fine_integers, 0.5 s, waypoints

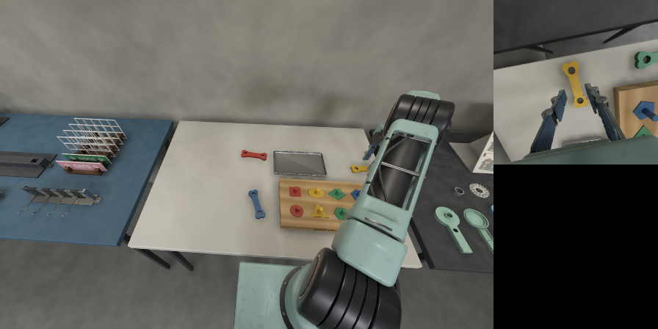R 588 -366 60, -1 -1 -100, -100 -9 1, 46. Base. Camera -5 141 751, 61 4 -79, 7 -100 0
58831,-36577,5995,23136,-21084,56,4616,0,0,0

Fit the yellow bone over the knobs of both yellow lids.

58731,-36844,2465,23163,-21059,76,3416,2,-1,0
